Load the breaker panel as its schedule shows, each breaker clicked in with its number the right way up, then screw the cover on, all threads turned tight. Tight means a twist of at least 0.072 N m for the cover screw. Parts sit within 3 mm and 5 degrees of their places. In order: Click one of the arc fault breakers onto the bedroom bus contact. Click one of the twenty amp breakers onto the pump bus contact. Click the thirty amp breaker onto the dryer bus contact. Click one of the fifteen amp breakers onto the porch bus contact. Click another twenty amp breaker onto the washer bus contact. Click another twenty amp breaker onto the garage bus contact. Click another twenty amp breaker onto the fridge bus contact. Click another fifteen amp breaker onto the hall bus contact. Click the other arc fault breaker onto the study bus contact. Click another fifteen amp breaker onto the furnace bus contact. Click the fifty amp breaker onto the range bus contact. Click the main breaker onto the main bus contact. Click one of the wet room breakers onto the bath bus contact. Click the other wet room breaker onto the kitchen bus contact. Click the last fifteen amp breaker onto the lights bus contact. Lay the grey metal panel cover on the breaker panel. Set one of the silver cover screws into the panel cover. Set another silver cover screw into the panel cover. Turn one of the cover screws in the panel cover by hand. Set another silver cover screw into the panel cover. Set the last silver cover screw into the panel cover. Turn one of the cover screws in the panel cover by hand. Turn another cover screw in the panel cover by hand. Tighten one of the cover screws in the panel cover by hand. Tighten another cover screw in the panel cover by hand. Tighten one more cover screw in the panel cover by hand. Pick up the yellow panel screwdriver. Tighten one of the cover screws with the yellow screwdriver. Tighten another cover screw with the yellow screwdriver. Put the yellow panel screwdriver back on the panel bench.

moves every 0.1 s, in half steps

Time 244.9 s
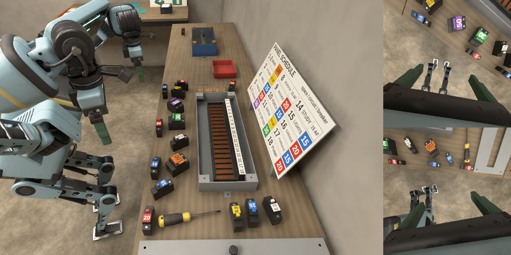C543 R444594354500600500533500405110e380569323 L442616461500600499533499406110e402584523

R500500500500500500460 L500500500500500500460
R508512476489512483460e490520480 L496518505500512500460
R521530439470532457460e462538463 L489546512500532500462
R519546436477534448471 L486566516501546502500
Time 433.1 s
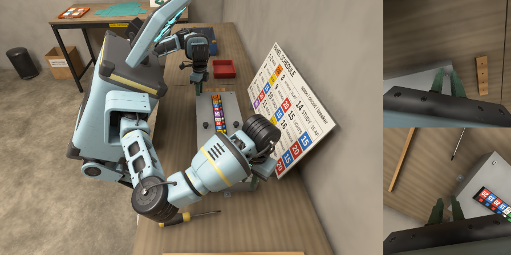C543 R542648346501600500426500567019e478627321 L507658485499600501534500594018e491617558

L509508499502382496500e496484500
L507508500502382496500e497486499
L508508502502382496500e497486499
L509508504503382498500e497484499
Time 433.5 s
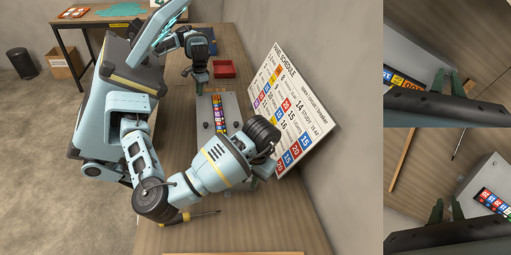C543 R542649345501600500426500567019e478627321 L507658484500600500452500587018e490613558

L509508506503382498500e496480498
L506508506503382498500e496482500
L506508506503382498500e495484503
L507508507503382498500e494480502
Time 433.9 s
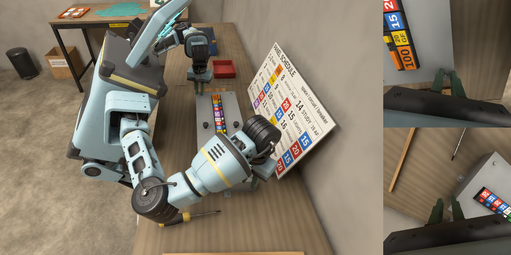C543 R542648345501600500426500567019e477627321 L507658484500600500402500521017e489609558

L507508507503382498500e494480502
L505508508503382498500e494482502
L505508508502382499500e493478500
L502508506502382499500e492474498
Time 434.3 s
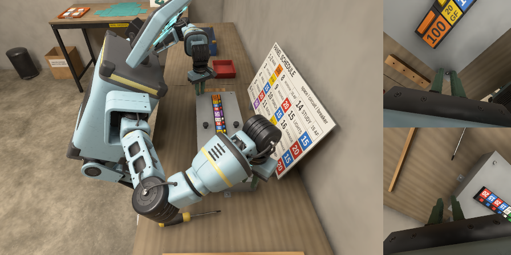C543 R542648346501600500426500567019e478627321 L508658485500600500420500440018e488604559

L502508503502384499500e493478497
L503508501502384499500e494478494
L509508499502382496500e495476492
L510508501502382496500e493474493
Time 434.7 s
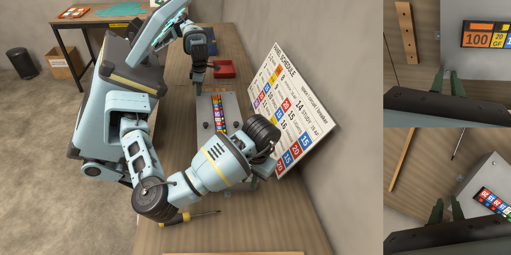C543 R542648346501600500426500567019e478627321 L507658485500600501482500402018e486599558

L510508501502390496500e493476493
L509508504502430499500e496486493
hold
L508508505502494499500
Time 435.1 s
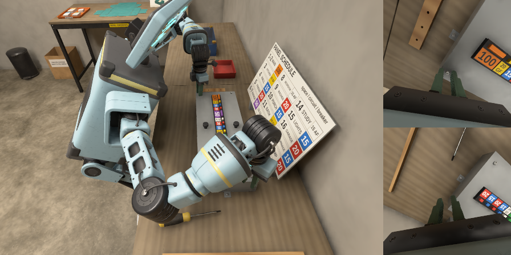C543 R542649345501600500426500567019e478627321 L507658484499600500533500406018e484595557

hold
hold
L508508505502500499482
L509508504502508499500
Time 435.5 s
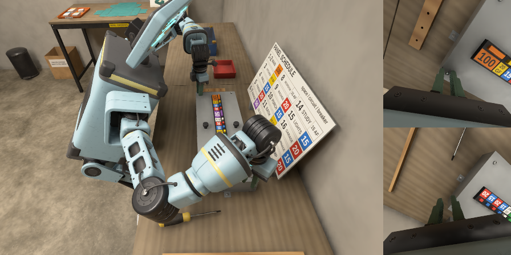C543 R542649346501600500426500567019e478627321 L508658484500600500533500406009e484595557

L508508505502548499500
L505508504500590500500
L505508504501612502500e509524504
L505508504501616502500
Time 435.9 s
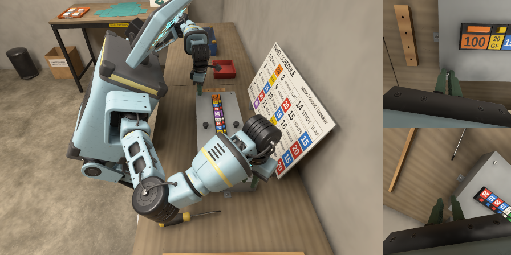C543 R542648346501600500426500567019e478627321 L508658484500600500470500404008e486599558

L505508504501618502500
L505508504500618500500e508526502
L505508504502618499500
L505508504502618499500
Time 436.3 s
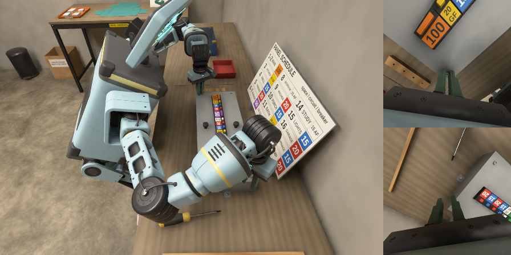C543 R542649345501600500426500567019e478627321 L508658484500600500409500459008e488604558

L505508504501618502500
L506508506501618502500e506522501
L506508506501618502500e506522501
L508508505500618500500e506522498
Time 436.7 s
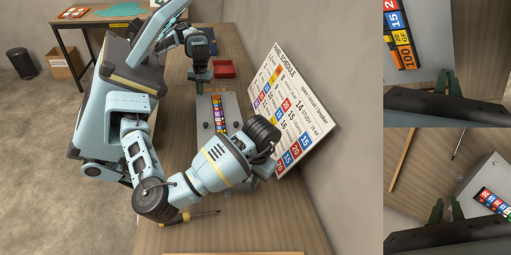C543 R542648345501600500426500567019e478627321 L508658484500600500409500542008e489609558

L508508505500618500500e506524501
L508508505500618500500e504520500
L508508505500618500500e504520500
L507508503500618500500e506524498
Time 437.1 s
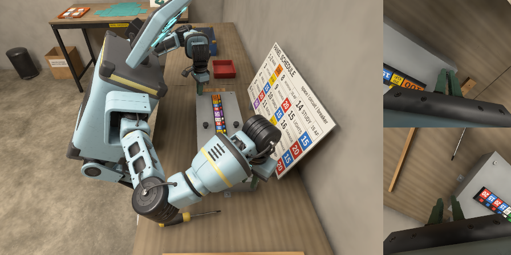C543 R542648346501600500426500567019e478627321 L508658484499600500471500596008e490613559

L508508502500618500500e506520498
L508508502500618500500
L508508502500618500500
L506508501500618500500e503518498
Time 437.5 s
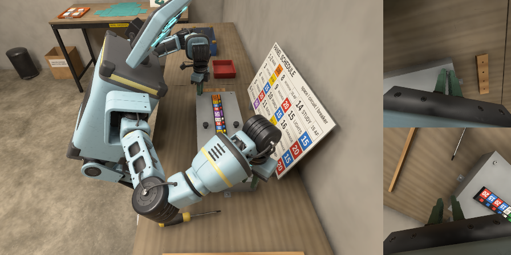C543 R543649346501600500426500567019e478627321 L508658484500600500553500585008e491617558

L504508502500618500500e503518498
L504508502500612500500e503518498
L503508505501572502500e502510499
L503508505502530499500e499504503
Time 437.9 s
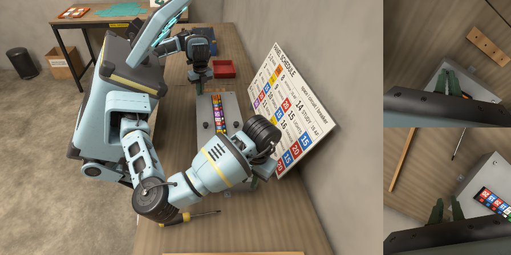C543 R542648345501600500426500567019e478627321 L508658484500600500592500538008e492619558

L503508505502508499500
hold
R501500502500500500530 L503508505503502501512
hold
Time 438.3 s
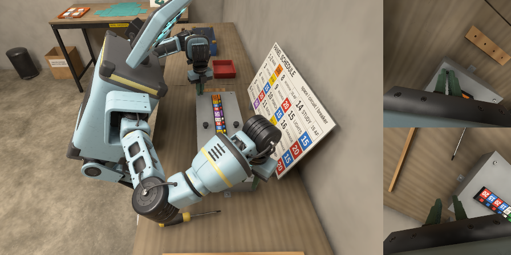C543 R542649346501600500426500567034e478627321 L509658484501600501593499537014e492619557

hold
hold
hold
hold
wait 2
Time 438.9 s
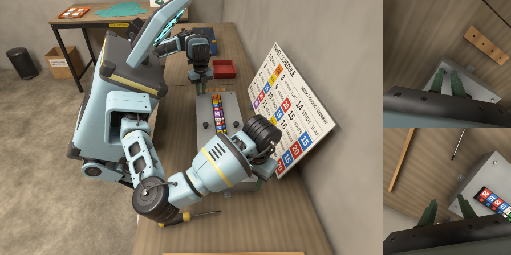C543 R543649346500600500426500567049e477627321 L509658485501600501593499537019e492619558

R499498498501502497500 L497504502
R486488483505508485500 L497488502
R470480464510516470500 L497468499500502500500
R459488450516524459500e348464469 L498458497
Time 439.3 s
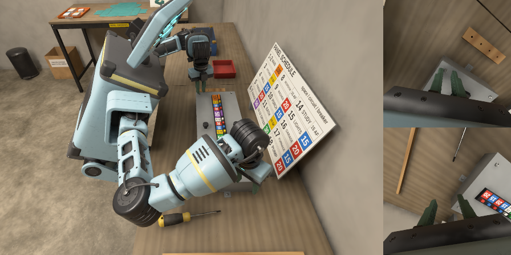C543 R539646341515599504433508574049e467623317 L509654485501600501593499537020e491618557

R454502446524528452500e323472482 L497464499498500501500
R454510442526530448500e317492500 L500470500
R450512437531532445500e313520519 L501480502
R445518433538532440500e325554538
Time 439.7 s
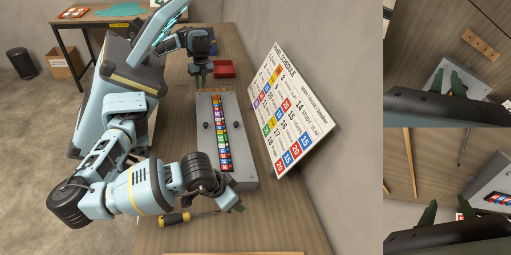C543 R528649328554583516456512589049e429622317 L509649485500600500593500537020e491614557

R449528438542528440500e350588551
R462542451543524444500e390608554 Le503502501
R478540469531518459500e434592545
R493522485514508481500 L502500499
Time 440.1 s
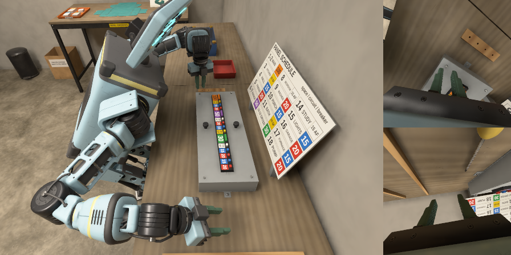C543 R521657319582553523473500596049e404641327 L508648485500600500593500537020e491615557

hold
hold
hold
R498500501500500500500
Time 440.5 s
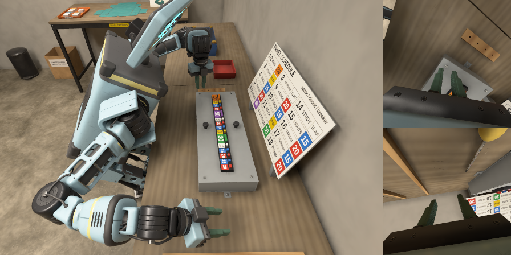C543 R521657319582553523473500596049e404643328 L509648485500600500593500537020e491615557

hold
hold
hold
B497502499
B488508496
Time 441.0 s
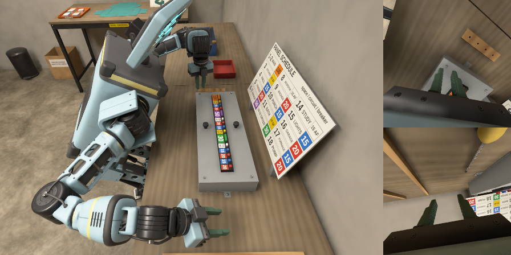C543 R520657319582553523473500596049e403643328 L508649485500600500593500536020e491615557

L496500500 B477516492
B466524488
R494496502 B459529485
B456531485
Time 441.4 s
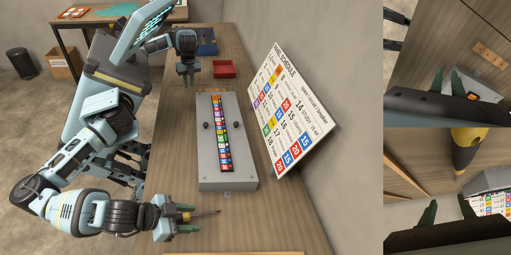C543 R498657322583553520476500597049e385643334 L492649488500600500594500533020e480615560

B458530485
B464526487
B473520490
B485511495
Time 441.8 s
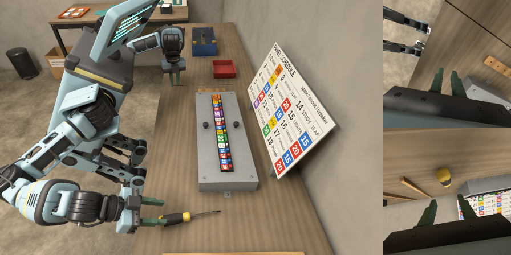C543 R476656327583553517480500598049e362643343 L476648492500600500596500530020e466615565

hold
hold
hold
hold
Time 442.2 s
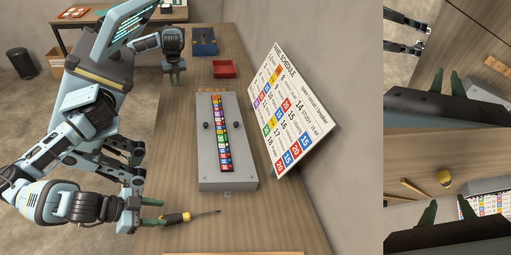C543 R477657326583553517480500598049e361643343 L477649492500600500595500530020e465615565

hold
hold
hold
hold
hold
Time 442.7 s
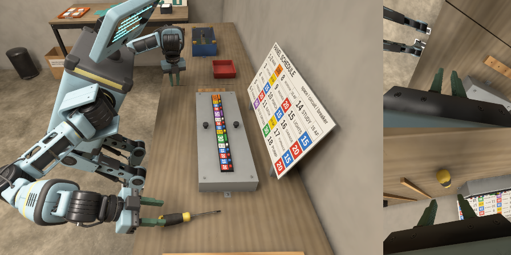C543 R477657326583553517480500598049e361643343 L476649492500600500596500530020e465615565

R516530506
R534558512501502502500
R535566511
R523558507e519516493
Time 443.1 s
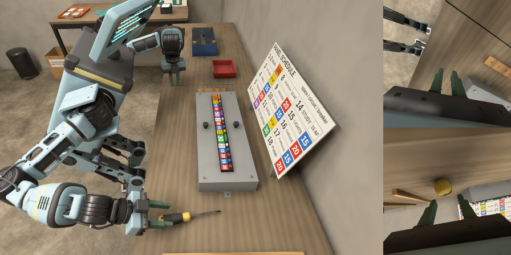C543 R481665328583553517480499598049e363643342 L476649492500600500596500530020e465615565

R511540502
R506524501
R502512499
R500504500
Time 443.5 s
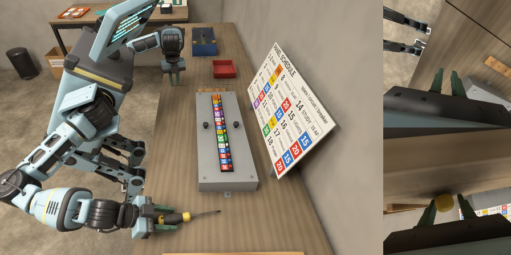C543 R484673329583553517481500598049e365646341 L476649492500600500596500530020e465615565

hold
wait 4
R499500498
hold
hold
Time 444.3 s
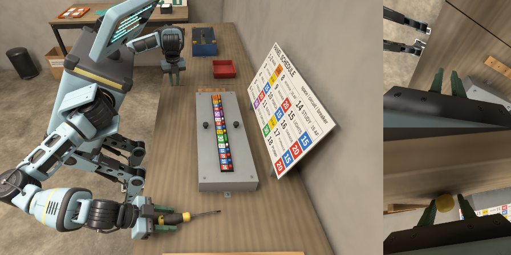C543 R484673328583553517481500598049e365646341 L476649492500600500596500530020e465615565

hold
R500500500500500500460
R500500500500500500460
R500500500500500500460
R500500500500500500490
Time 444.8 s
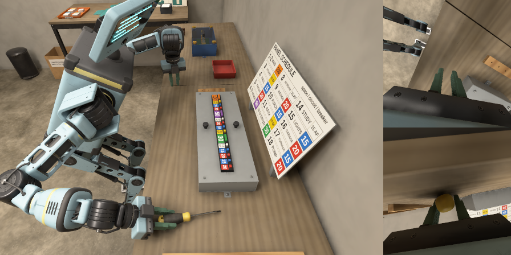C543 R484673328583553517481500598032e365646341 L476649492500600500596500530020e465615565

R500500500500500500490
R500500500500500500490
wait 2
R500480500497498499500
R500448496493494500500
R505424485476482499500
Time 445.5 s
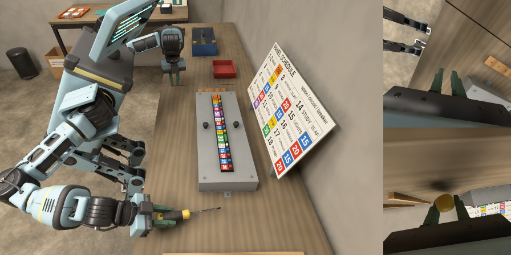C543 R484666328582554517477504597032e365644341 L476649492500600500596500530020e465615565

R510418467451464498500e539488475
R520420457434450497500e560490467
R527424457427444497500e567480464
R532426465427440497500e575472464
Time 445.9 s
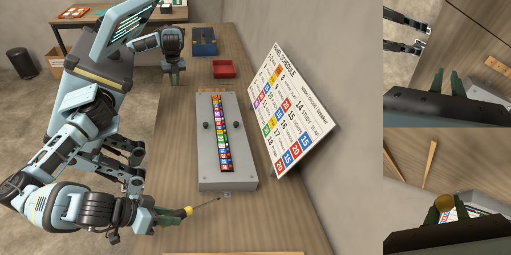C543 R487651320577561519449541576032e376640335 L476649492500600500596500530020e465615565

R539428475429438496500e579474468
R544428486430436495500e586470471
R545430500430434495500e589470476
R545436514432430494500
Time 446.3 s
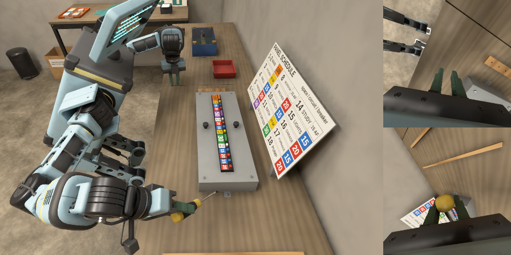C543 R497634317568570521428569506032e394634328 L476649492500600500596500530020e465615565

R548438527435428491500
R546446539438428492500
R544452550438426492500
R539458561441424493500
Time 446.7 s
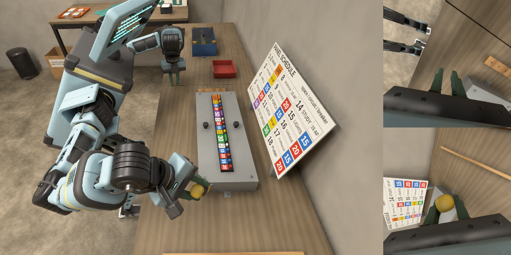C543 R506622326560577523447559439032e412628327 L476649492500600500596500530020e465615565

R534464568444422490500
R527470575447422491500
R518476581449422490500
R509482582451422491500
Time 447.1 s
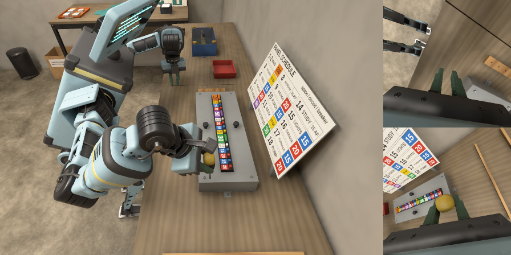C543 R512616342551582524498529404032e426624329 L476649492500600500596500530020e465615565

R502488577457426492500
R496494571462430493500
R490500566467434493500
R488502548478450495500
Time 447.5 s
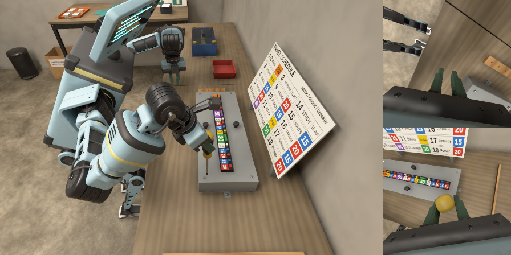C543 R510615357543587525547502412032e433622331 L476649492500600500596500530020e465615565

R492500521489476498500
hold
hold
R497514499501502502500
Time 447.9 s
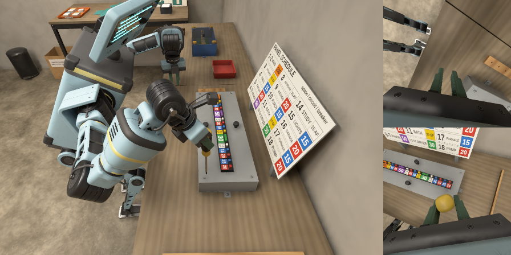C543 R510615358542587525552500414032e434622331 L476649492500600500596500530020e465615565

R496530500500500504500
R497534499
R500530500498504501500
R503518501500520500500
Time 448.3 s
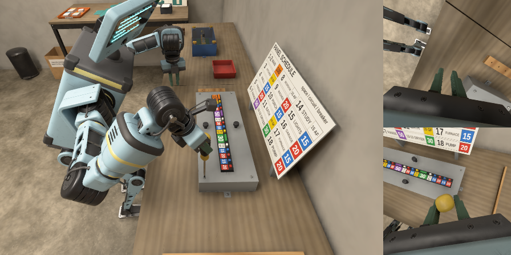C543 R509620358542587524549500413032e431623330 L476648492500600500596500530020e465615565

R504518500499538503500
R505518497500546504500
R505518497502548503500
R505518497502548503500
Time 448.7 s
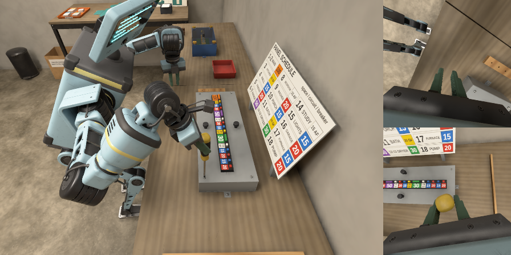C543 R509620358548587509518500402032e430623330 L476649492500600500596500530020e465615565

R505516497502550503500
R505516497500550504500
R502516496502548503500
R502516496502548503500e513494506
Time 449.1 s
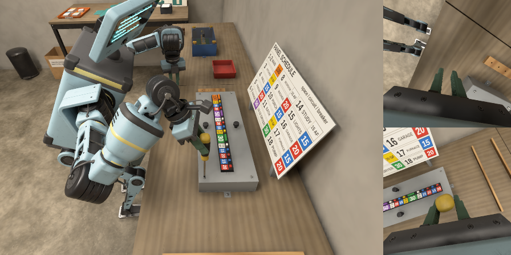C543 R509620358548587492484500401032e433623331 L476649492500600500596500530020e465615565

R502516496502548503500e514490508
R502516496502532503500
hold
hold
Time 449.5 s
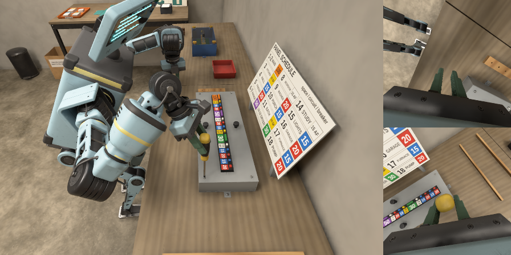C543 R509620357546587484467501406032e435621332 L476649492500600500596500530020e465615565

R503494498502494503500 L500486526500474500500e484478527
R504472502500486504500 L500478557500444500500e466460555
R502456522498482504500 L499484584500416500500e452468578
R504458547498480504500 L496500598500398500500e444486588
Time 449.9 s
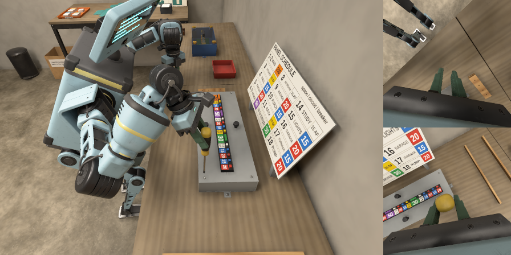C543 R510615360545589489477500403032e439620333 L476646505500600500572500569020e459609575

R510472575497476507500e547472525 L496508605500392500500e440500588
R511490592498468511500e549472528 L496512602502392499500e437506583
R511498602498464511500e551476532 L497512596503396501500e436502571
R510500605499462510500e550478534 L497508585501406502500e440502559
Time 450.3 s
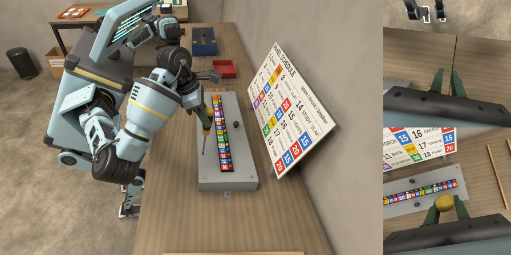C543 R512612377541591496497497400032e450614339 L475648524500600500511500599020e445610593

R509502608500462507500e546476535 L497504552500442500500
R507502607500462507500e541474535 L497502518
R504502607500462507500e545476540
R503500605502462506500e547482544 L502500499
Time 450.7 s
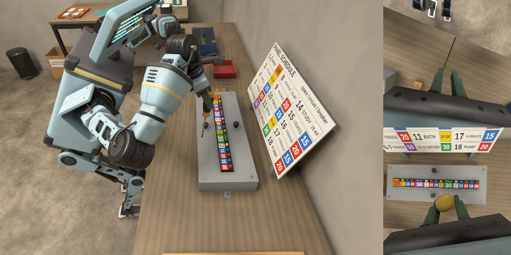C543 R513612400535593507525497403032e459609347 L475648531500600500486501599020e440610598

R501502606502460506500e546484546
R498500605502460503500
R497500604504462502500
R496500605504462502500
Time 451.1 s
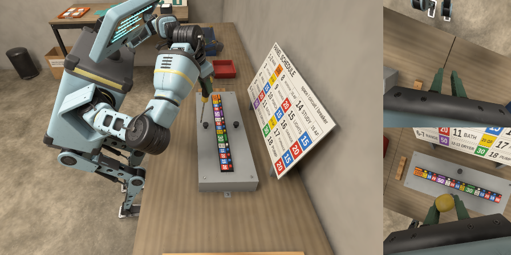C543 R513612423529594517552500415032e469606358 L475648531500600500486500599020e440610598

R496500602503460501500
R493500601504460500500
R491500598504462500500e533494555 L500500500500498500500
R491498598506462498500e529490557
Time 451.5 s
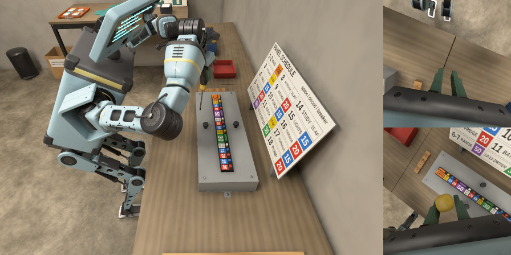C543 R512613447521594528577502436032e478605371 L475648531500600500485500599020e440610598

R489496597508462497500 L500500500500500500500
R487498596508462497500
R488498593507462496500
R490500592508462495500
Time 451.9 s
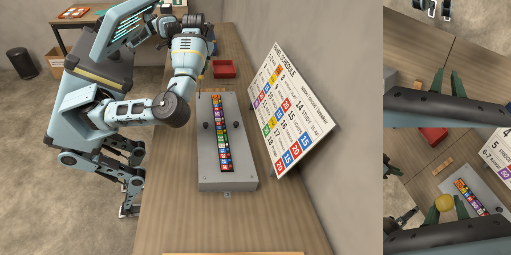C543 R510612468513592538592503461032e484605384 L475648531500600500485500599020e440610598

R488500589508464495500
R488504581508466495500e514504552
R488514562508470495500
R491522541508476495500
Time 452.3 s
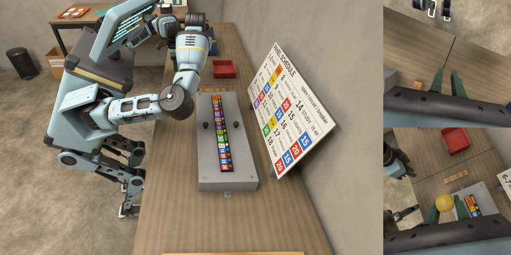C543 R507614483506589546599501484032e487606395 L475649531500600500486500599020e440610598

R495518522505486497500
hold
hold
hold
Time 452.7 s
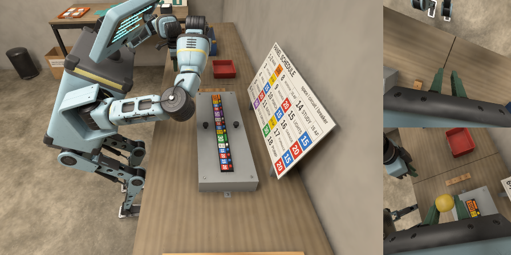C543 R507616485505588547599500488032e488609396 L475648531500600500486500599020e440610598

R506510494502500499500
R511520491504500500500
R507528493
R503526498500504500500
